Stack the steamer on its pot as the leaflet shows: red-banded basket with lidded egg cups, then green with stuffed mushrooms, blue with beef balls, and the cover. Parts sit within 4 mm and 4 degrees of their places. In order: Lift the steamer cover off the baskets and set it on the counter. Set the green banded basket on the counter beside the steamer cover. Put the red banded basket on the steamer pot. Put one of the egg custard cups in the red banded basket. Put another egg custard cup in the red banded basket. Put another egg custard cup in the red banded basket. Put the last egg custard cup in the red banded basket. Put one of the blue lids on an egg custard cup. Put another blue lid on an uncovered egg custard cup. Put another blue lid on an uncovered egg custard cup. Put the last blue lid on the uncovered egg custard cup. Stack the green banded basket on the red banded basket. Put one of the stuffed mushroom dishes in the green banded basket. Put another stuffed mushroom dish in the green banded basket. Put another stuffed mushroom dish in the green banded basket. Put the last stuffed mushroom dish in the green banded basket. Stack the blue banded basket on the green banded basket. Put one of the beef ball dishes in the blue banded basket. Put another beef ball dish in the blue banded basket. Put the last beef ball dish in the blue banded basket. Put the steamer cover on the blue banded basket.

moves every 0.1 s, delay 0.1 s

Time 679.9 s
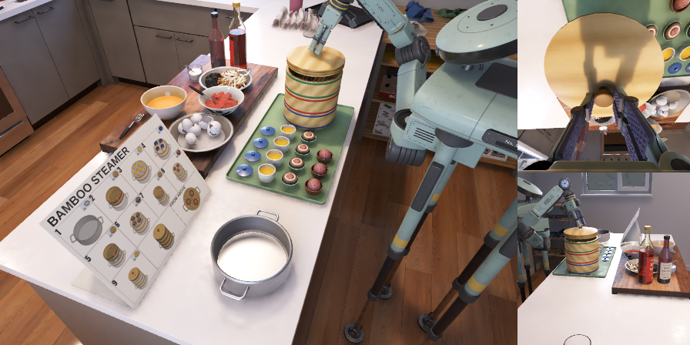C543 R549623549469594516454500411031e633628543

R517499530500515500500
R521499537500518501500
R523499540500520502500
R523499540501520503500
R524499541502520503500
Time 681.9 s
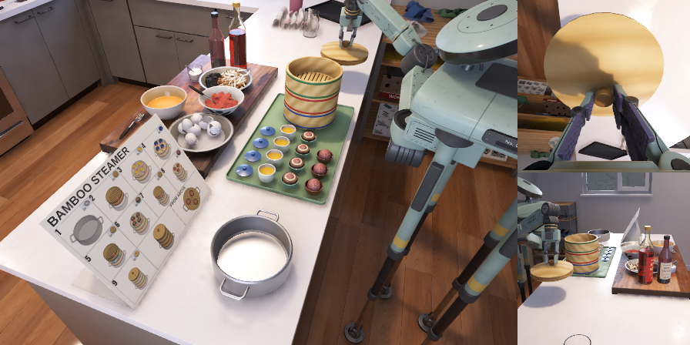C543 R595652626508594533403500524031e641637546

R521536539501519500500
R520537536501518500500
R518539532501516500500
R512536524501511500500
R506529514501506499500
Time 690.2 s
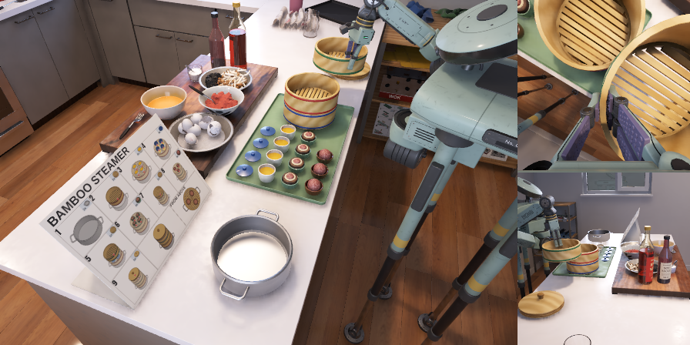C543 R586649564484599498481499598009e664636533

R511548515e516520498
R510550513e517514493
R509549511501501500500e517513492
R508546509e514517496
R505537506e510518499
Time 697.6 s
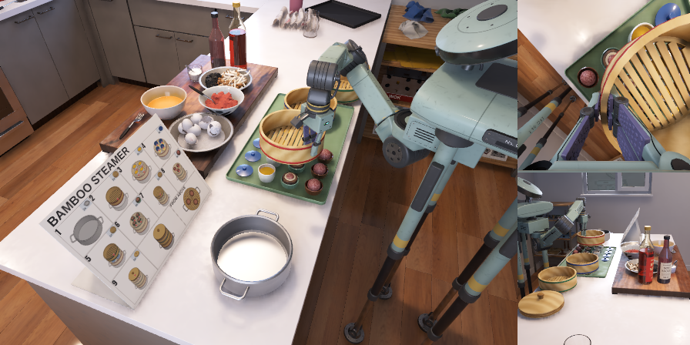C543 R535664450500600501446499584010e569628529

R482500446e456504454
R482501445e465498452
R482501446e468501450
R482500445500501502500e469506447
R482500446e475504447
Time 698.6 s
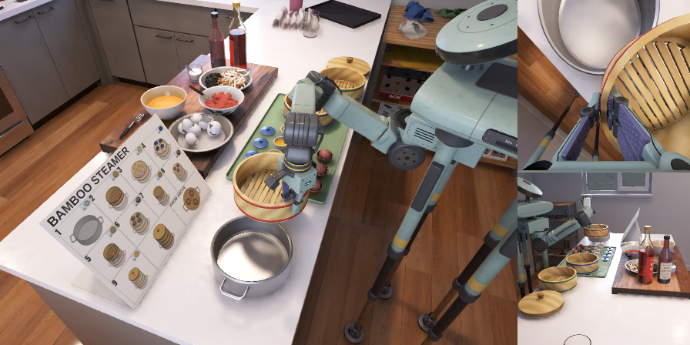C543 R516665394500600502446499584010e538629476

R481500446
R481501447
R482500450
R484500456
R488500469
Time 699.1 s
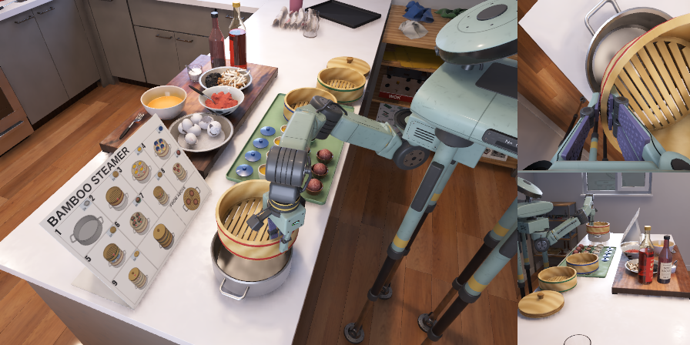C543 R507665366501600502446499584010e539632445

R492500481
R495500492
R496499497
R498499499501500501500
hold
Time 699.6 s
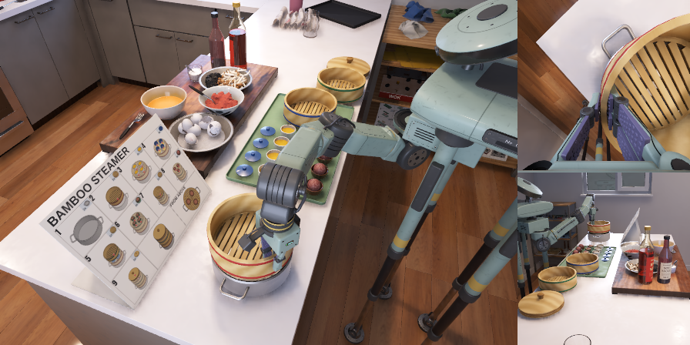C543 R504665356499600501446499584010e542634432

hold
hold
R500503503
R501506505
R502509506
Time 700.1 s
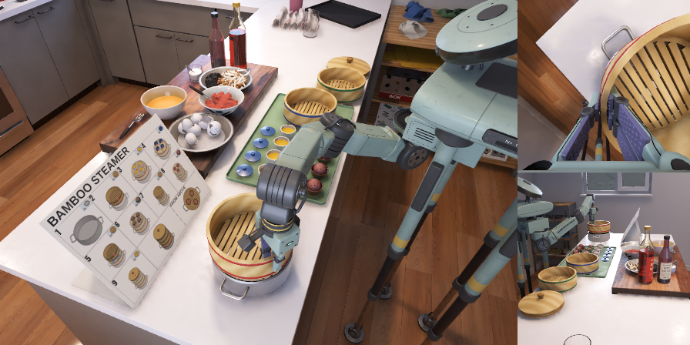C543 R504665356499600502446498584010e542634432

R502510504500499500500
R501509502
R500508501500500500514
hold
hold
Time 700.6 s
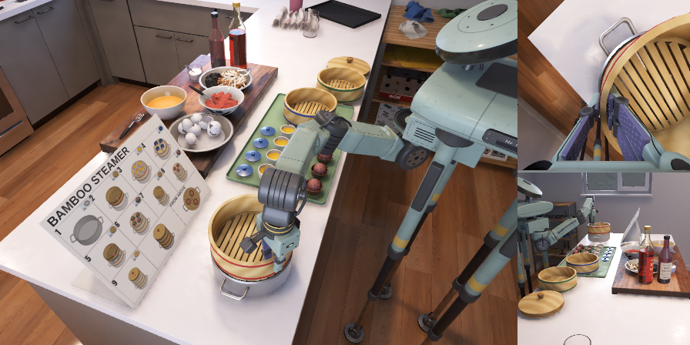C543 R504669358499600502446498584010e540635436

hold
hold
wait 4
R500500499500500500476
hold
hold
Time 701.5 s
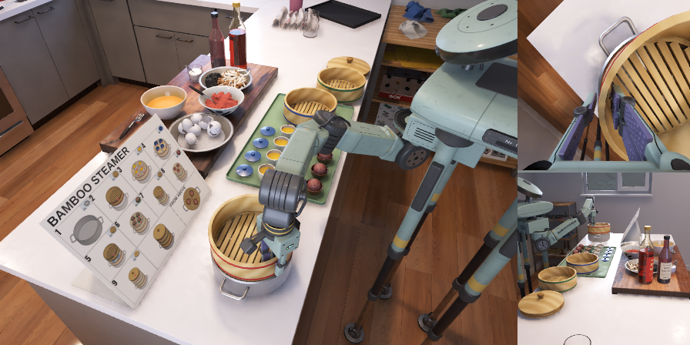C543 R504670358499600501446498584024e540636436

hold
hold
hold
hold
hold
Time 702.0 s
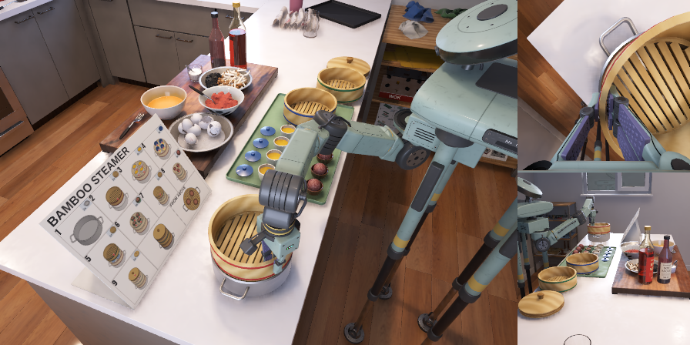C543 R504670358499600501446498584010e540636436

hold
hold
R500499500
R500494500
R500489500
R498487497
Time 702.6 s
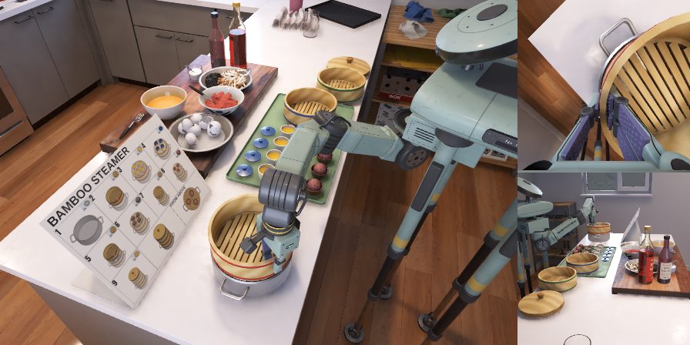C543 R504669358499600501446499584010e540635436

R497490494
R497494495
R499497498
hold
hold
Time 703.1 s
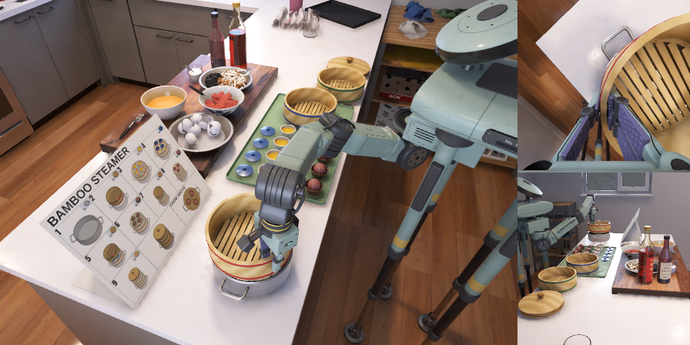C543 R503666356499600501446499584010e542634432

R501502500500500502500
R502506501499501502500
R502509501499501502500
R501510501
R501509500500501501500
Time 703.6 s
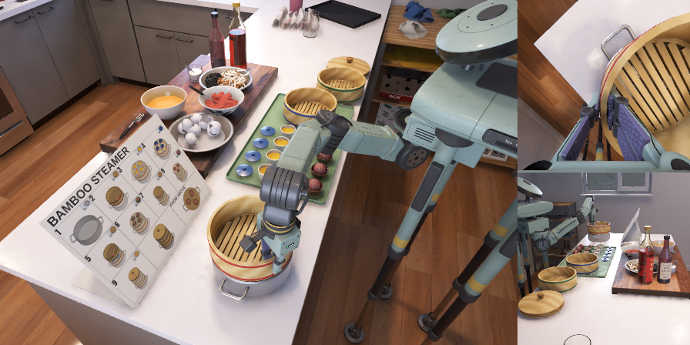C543 R504668356497600499447499585010e541634435

R500507500500501500514
R500504500500500500500
hold
hold
hold
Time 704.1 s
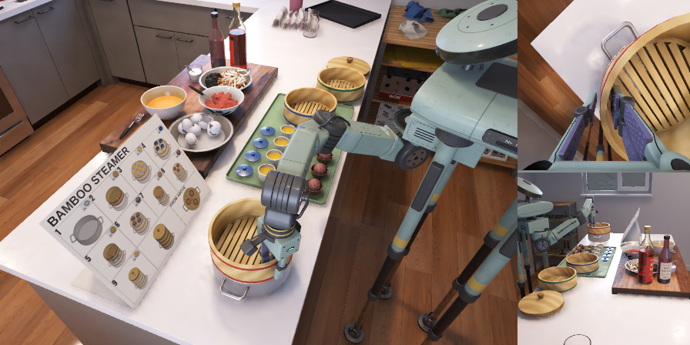C543 R504671356497600499447499585024e539636437

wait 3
R500493500
R500485501
R500473501
R500468504
R500474515
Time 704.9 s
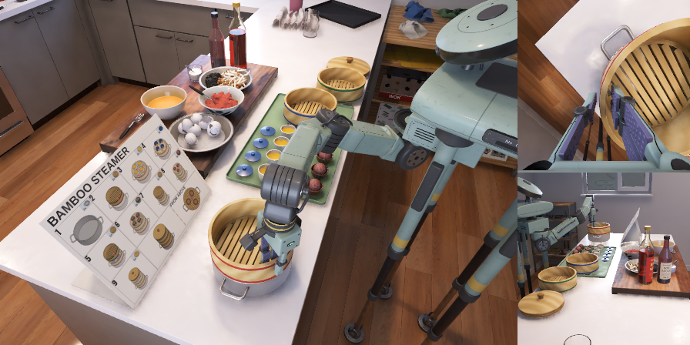C543 R504665357497600499447499585024e541633435

R499485528500500500540
R497494543500500500540
R498498552500499499540
R498500557501499499539
R498500558
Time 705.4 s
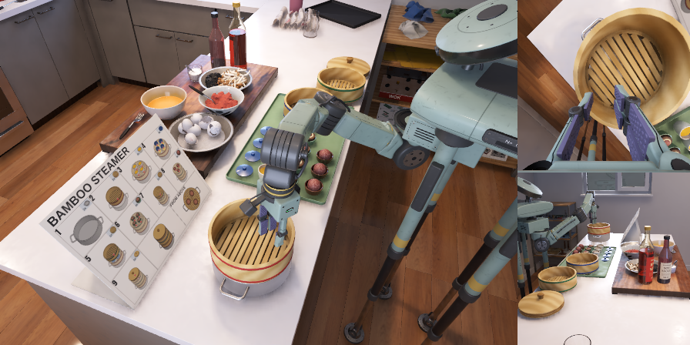C543 R503657373496600499447499585039e539628451

R498500560
R498500560500500498500
R499503558
R498507557501500498500
R498514556e506512550
